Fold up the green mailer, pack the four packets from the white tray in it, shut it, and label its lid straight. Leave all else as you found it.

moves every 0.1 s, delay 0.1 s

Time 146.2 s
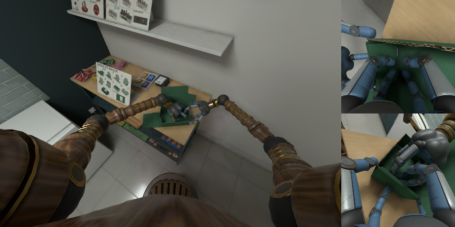C555 R538698388417555493492501600161t500417674i547500679m499598680r457499679e629637296 L527708390558581504448541425033t500529681i525500679m499476679r473501680e401637327 E505555

R494499498 L510504499t500504502
R494500499 L510505499t500504502e509500504
R493500499 L510505498t500504502i501500501m502498500
L508505498t500504501
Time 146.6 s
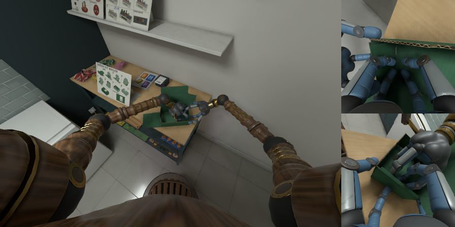C555 R537698388417555493493501600160t500418677i547500679m499598680r456500678e629637296 L530708390558581504448541425030t500527680i524501678m499477679r475500679e403637329 E505555

Rt500504502r503501501 Lt500503501i503497502
Rt500506504r505502502 L506504498t500503501i504496502m504494502
R493500498t500507504r507503501 Lt500502501i505496502m505493502
Rt500514502r507504501 Li506495503m505492503
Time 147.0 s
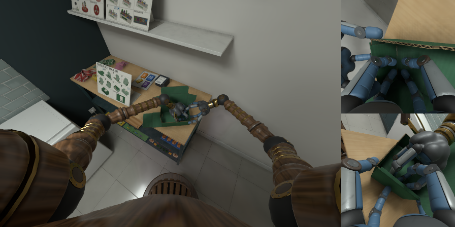C555 R538698389417556493493501600160t500419680i547500679m499598680r456500679e629637297 L531708390559580504449542425028t500527680i522503678m498479677r475500679e404637329 E505555

Rt500519499r508504500 Lt500502501i507494503m506491503
Rt500517497r508504499 Lt500501501m506490504
Rt500510495r509503497 Li507494503
Rt500504494r509502496 Li508494503m506490504
